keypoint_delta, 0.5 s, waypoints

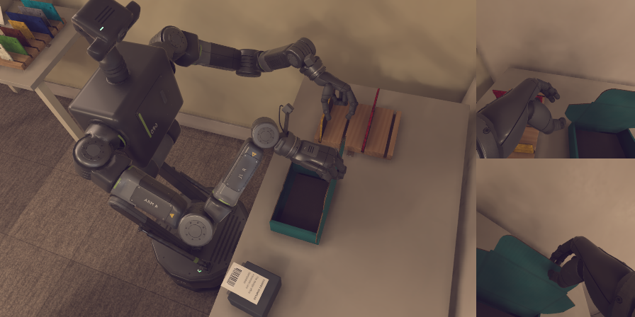R 139 902 530, 38 91 -15, 85 -41 -32, 10, tips 15 32 124, 24 58 126, 6 58 126, -10 40 66, -21 39 59. L 189 946 758, -1 71 -71, -100 0 2, 42, tips 15 -18 125, 23 -75 126, 7 -76 125, -10 -40 66, -21 -40 60. Base. Camera 1174, -10 83 55, 99 12 0

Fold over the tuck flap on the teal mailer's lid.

R488506504523490493504496500t500506500i500493500m500493500r500500500l500500500 L500500500495500500504500500t500500500i500500500m500500500l499500500 B500500500
